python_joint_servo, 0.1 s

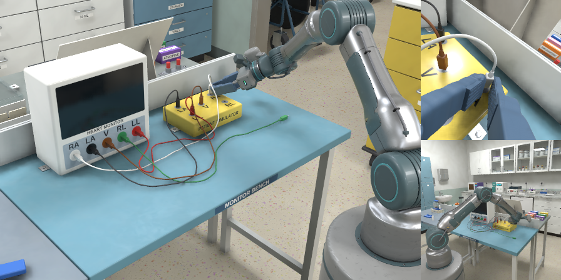R joints 8 48 83 84 48 56, 801 71 70, 55 66 -51, 79 -62 5, 10. Torso joints 48. Base. Camera -603 820 805, 76 -40 -50, -45 -89 3
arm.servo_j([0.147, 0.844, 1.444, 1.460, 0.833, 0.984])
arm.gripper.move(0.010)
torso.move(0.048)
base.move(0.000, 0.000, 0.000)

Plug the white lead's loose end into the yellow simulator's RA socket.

arm.servo_j([0.146, 0.842, 1.447, 1.461, 0.832, 0.982])
arm.gripper.move(0.025)
